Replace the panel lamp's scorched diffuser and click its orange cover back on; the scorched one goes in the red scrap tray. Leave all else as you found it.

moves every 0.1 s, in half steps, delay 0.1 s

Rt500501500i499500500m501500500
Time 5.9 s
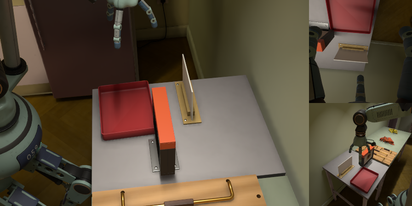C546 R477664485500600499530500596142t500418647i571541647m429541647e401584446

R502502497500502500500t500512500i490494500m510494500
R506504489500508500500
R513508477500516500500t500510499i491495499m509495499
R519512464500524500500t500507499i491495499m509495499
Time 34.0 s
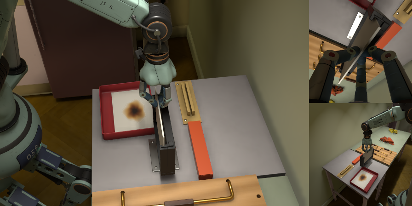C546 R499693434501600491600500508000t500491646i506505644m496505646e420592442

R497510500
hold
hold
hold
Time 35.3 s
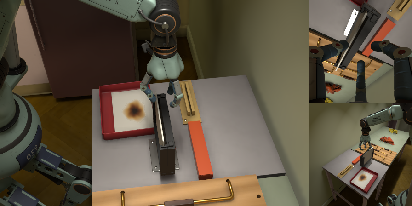C546 R506686435500600493600500509057t500461646i531518647m470518647e422593442

R598508509507498500500m492504500
R594520506507498500500
R581534506507498498500
R555558504504498498500
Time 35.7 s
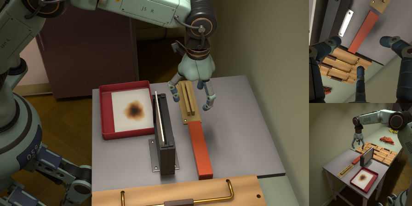C546 R526689437499600498600501510080t500452647i541524647m459524647e439606442

R528582503
R512598501501500498500
R503602500
R500596500
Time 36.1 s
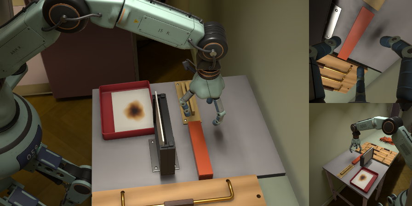C546 R532707437500600500599500510080t500452647i542524647m458524647e449616442

R498584499
R498562499
R500538500
R500518500
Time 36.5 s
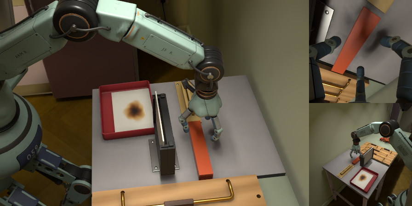C546 R531723437500600500599500510080t500452647i542524647m458524647e453622441

hold
hold
hold
R501508496
R500522490
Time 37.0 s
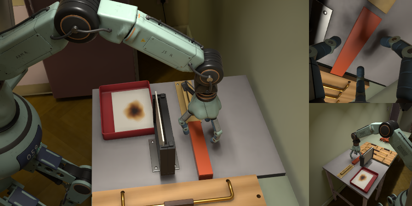C546 R531725437500600500599500510080t500452647i542524647m458524647e454623441

R501538488
R500546490500502500500
R498542493
R497530498
